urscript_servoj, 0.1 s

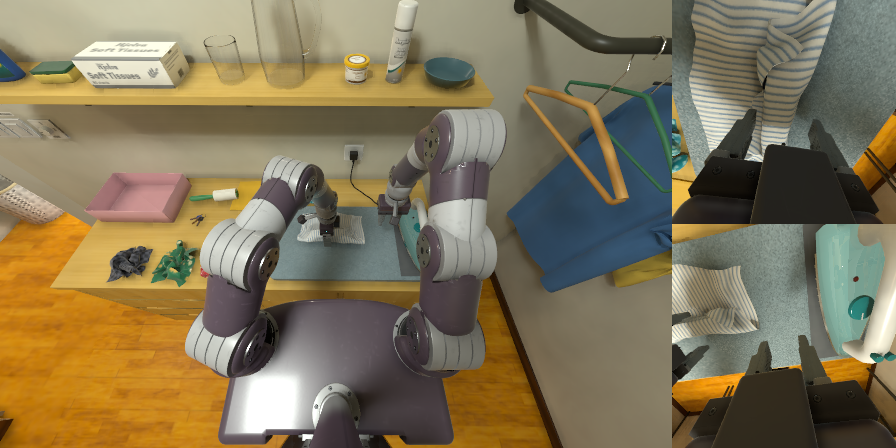R joints -1 43 -7 116 0 27 1, 450 -182 1062, 1 0 -100, 0 -100 0, 40. L joints -21 44 33 76 0 26 -69, 459 32 950, 0 0 -100, -100 1 0, 76. Torso joints 863. Base. Head 0 57. Camera 14 -1 1725, 54 0 -84, 0 -100 0
servoj([-0.0191, 0.7492, -0.1189, 2.0295, -0.0036, 0.4739, 0.0196]) # right
rq_move(146) # right
servoj([-0.3740, 0.7712, 0.5816, 1.3237, 0.0022, 0.4617, -1.2047]) # left
rq_move(48) # left
set_torso([0.863])
set_base([0.000, 0.000, 0.0000])
set_head([0.0014, 1.0000])

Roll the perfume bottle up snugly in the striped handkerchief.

servoj([-0.3747, 0.7872, 0.5827, 1.3133, 0.0024, 0.4528, -1.2036]) # left
set_base([0.000, 0.000, -0.0001])
